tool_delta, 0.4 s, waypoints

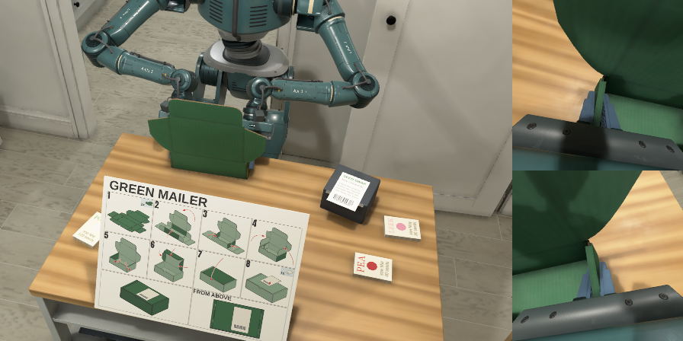R -175 990 1060, -11 78 -61, -98 0 17, 9. L 29 975 1020, -11 77 -63, -98 0 17, 12. Base. Camera 1895, 4 70 71, 100 -5 0

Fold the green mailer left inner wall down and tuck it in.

R496502507499502499498 L489502514500500500496 B500500500
